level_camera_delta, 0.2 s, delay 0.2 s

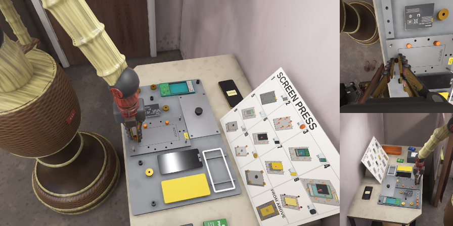R -112 734 418, 0 100 0, 99 0 15, 12. Base. Camera 779, 1 82 58, 100 -2 0

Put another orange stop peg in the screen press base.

R500506500500485500495 B500500500
